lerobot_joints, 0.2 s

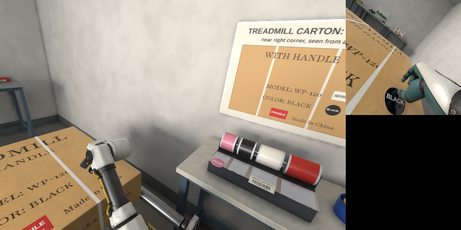R joints 53 1 78 11 -63 -10, 748 -207 63, 40 7 -91, 90 16 41, 11, tips 12 28 125, 15 65 125, 7 43 74, -10 40 66, -22 39 59. Torso joints 241. Base. Head -42 16. Camera 129 -65 526, 67 -64 -37, -66 -74 9
{"j1.pos": 53.1, "j2.pos": 1.0, "j3.pos": 77.8, "j4.pos": 10.6, "j5.pos": -63.2, "j6.pos": -9.7, "grip.pos": 11, "thumb_x.pos": 11.9, "thumb_y.pos": 28.3, "thumb_z.pos": 124.7, "index_x.pos": 15.0, "index_y.pos": 65.1, "index_z.pos": 125.1, "middle_x.pos": 6.6, "middle_y.pos": 43.3, "middle_z.pos": 74.2, "ring_x.pos": -10.1, "ring_y.pos": 39.8, "ring_z.pos": 66.2, "little_x.pos": -21.5, "little_y.pos": 38.9, "little_z.pos": 59.1, "t1.pos": 241.4, "forward.pos": 0.0, "left.pos": 0.0, "turn_left.pos": 0.0, "pan.pos": -42.1, "tilt.pos": 16.0}

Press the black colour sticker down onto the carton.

{"j1.pos": 51.3, "j2.pos": 1.0, "j3.pos": 80.0, "j4.pos": 10.6, "j5.pos": -63.9, "j6.pos": -9.5, "grip.pos": 14, "thumb_x.pos": 15.1, "thumb_y.pos": 26.1, "thumb_z.pos": 125.1, "index_x.pos": 14.7, "index_y.pos": 66.0, "index_z.pos": 125.3, "middle_x.pos": 6.2, "middle_y.pos": 43.6, "middle_z.pos": 73.7, "ring_x.pos": -10.1, "ring_y.pos": 39.7, "ring_z.pos": 66.2, "little_x.pos": -21.3, "little_y.pos": 38.9, "little_z.pos": 59.2, "t1.pos": 241.1, "forward.pos": -0.3, "left.pos": 0.1, "turn_left.pos": 0.0, "pan.pos": -42.2, "tilt.pos": 16.0}
